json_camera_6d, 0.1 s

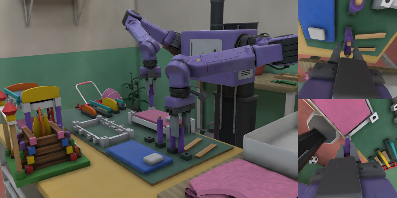R 10 -31 1345, 3 97 25, -99 7 -14, 20. L 106 108 951, 4 97 24, 79 -18 59, 40. Base. Camera 440, -3 -97 -25
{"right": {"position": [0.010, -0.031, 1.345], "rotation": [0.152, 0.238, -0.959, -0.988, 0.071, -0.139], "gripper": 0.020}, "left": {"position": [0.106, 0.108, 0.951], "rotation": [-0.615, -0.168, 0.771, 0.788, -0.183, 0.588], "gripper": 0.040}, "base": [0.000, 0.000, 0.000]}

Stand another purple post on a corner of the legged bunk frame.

{"right": {"position": [0.011, -0.025, 1.347], "rotation": [0.152, 0.236, -0.960, -0.988, 0.070, -0.139], "gripper": 0.000}, "left": {"position": [0.107, 0.121, 0.954], "rotation": [-0.614, -0.168, 0.771, 0.788, -0.180, 0.588], "gripper": 0.040}, "base": [0.000, 0.000, 0.000]}
